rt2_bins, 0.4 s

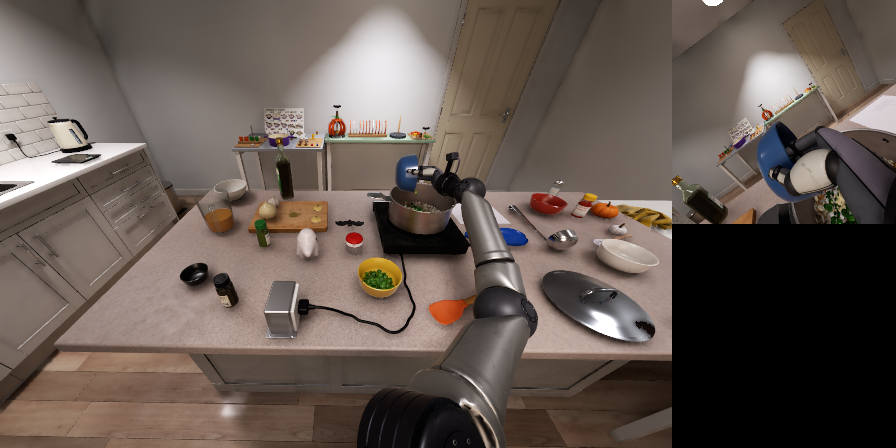R 344 -751 1189, 99 11 -11, 10 -99 -9, 0, tips 13 34 103, 17 46 105, 3 41 105, -10 42 101. Base. Head -51 35. Camera 105 -73 1467, 51 -63 -58, -78 -63 0

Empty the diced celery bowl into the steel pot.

0 112 117 129 163 80 124 255 128 128 128 128 128 128 128 128 128 128 128 128 128 128 128 128 128
